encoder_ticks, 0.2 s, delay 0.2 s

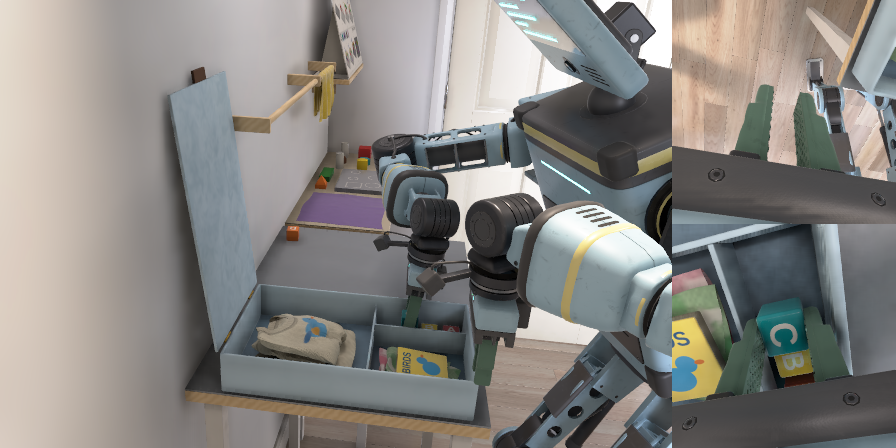R joints 100 25 -94 121 -113 91 111, 382 -63 58, 12 -3 -99, -26 -97 0, 31. L joints 120 65 -91 131 -86 91 -129, 375 270 179, 0 0 -100, -27 -96 0, 18. Torso joints 427. Base. Camera 663 890 648, -13 -92 -38, -99 12 4
3188,2332,982,3421,765,3080,3314,31,3414,2783,1010,3543,1074,3088,582,18,427,0,0,2048

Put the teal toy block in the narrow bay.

3175,2332,973,3413,751,3071,3313,21,3414,2783,1010,3543,1074,3088,582,18,427,0,0,2048
